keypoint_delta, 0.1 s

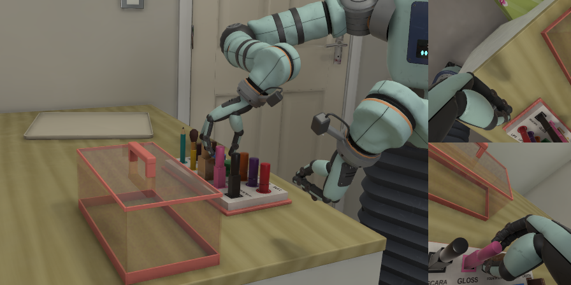R 26 294 990, -1 100 0, -100 -1 10, 26, tips 13 19 105, 20 58 105, 5 59 106. L 151 279 787, -53 25 81, -16 -97 19, 0, tips 10 -34 104, 18 -38 104, 3 -42 105. Base. Camera 1195, 1 27 96, 100 -4 0

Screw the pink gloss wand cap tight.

R499501501507499508498500488t499499500i500501500m500501500 L500500500t501497499i500498500m500501499 B500500500
